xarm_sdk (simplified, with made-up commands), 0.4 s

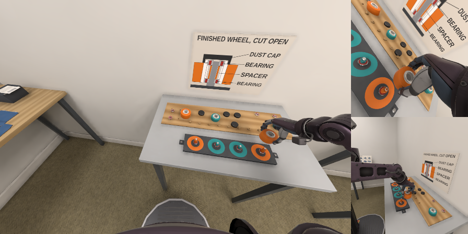R 394 -387 948, 1 -1 -100, 99 17 1, 52, tips 13 6 105, 20 71 105, 5 71 105, -8 34 49, -18 33 44. Base. Camera 128 -3 1360, 66 1 -75, 1 -100 0
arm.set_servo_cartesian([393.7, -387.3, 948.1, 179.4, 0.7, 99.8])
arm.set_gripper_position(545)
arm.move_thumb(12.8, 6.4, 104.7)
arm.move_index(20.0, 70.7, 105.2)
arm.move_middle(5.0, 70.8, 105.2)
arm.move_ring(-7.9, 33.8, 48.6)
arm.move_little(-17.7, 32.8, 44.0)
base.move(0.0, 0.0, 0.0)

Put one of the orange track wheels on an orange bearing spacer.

arm.set_servo_cartesian([355.0, -373.4, 939.9, 179.9, 0.2, 100.0])
arm.set_gripper_position(392)
arm.move_thumb(13.9, 24.6, 103.1)
arm.move_index(19.0, 61.8, 104.9)
arm.move_middle(5.0, 61.3, 103.1)
arm.move_ring(-8.0, 34.3, 48.2)
arm.move_little(-17.8, 34.2, 42.8)
base.move(-0.1, -0.1, 0.0)
